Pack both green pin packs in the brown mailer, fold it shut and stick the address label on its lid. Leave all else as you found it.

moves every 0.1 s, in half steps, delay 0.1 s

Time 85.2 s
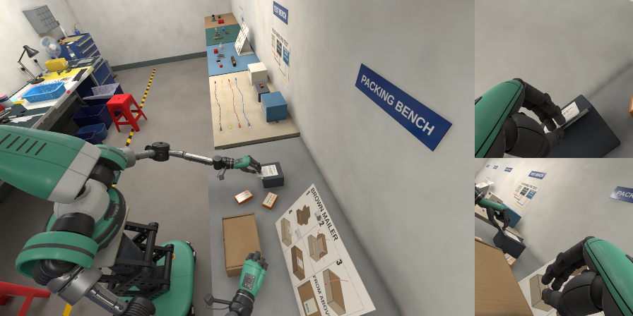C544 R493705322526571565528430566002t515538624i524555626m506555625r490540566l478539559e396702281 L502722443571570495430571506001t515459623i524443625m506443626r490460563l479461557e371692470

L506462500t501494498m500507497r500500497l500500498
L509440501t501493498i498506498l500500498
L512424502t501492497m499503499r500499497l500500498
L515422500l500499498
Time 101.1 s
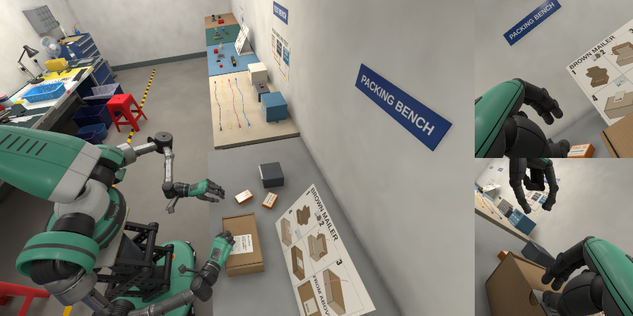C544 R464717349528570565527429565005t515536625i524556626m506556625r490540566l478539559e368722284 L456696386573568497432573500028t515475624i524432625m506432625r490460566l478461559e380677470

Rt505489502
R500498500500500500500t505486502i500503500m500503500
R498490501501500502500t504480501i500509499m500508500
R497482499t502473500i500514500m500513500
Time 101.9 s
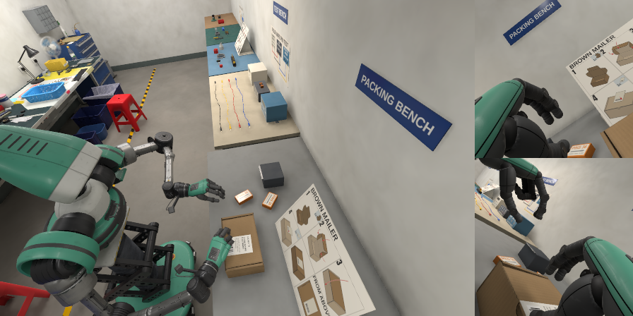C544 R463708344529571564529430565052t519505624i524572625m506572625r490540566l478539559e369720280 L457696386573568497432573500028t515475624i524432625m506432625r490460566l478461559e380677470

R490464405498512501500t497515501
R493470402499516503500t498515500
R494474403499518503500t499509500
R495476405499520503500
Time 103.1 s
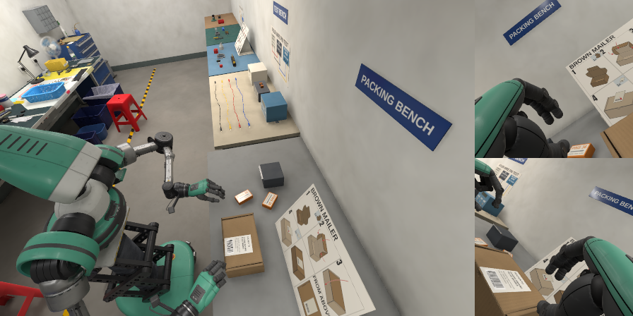C544 R461697311540573556543431558036t515522625i524572625m506572625r490540566l478539559e359716267 L457696386573568497432573500028t515475624i524432625m506432625r490460566l478461559e380677470

hold
hold
hold
hold
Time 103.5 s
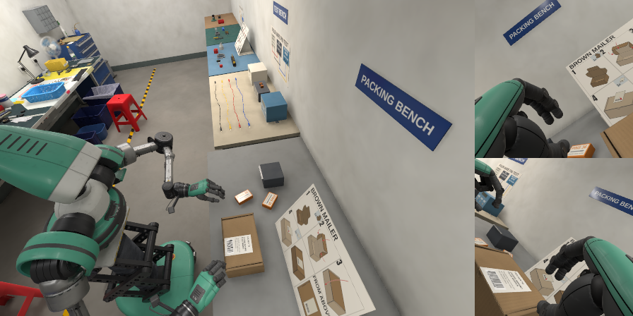C544 R461697311540573556543431558036t515522625i524572625m506572625r490540566l478539559e359716267 L457696386573568497432573500028t515475624i524432625m506432625r490460566l478461559e380677470

hold
hold
hold
hold
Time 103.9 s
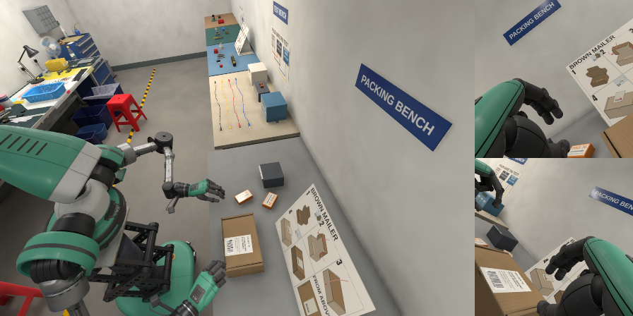C544 R461697311540573556543431558036t515522625i524572625m506572625r490540566l478539559e359716267 L457696386573568497432573500028t515475624i524432625m506432625r490460566l478461559e380677470

done
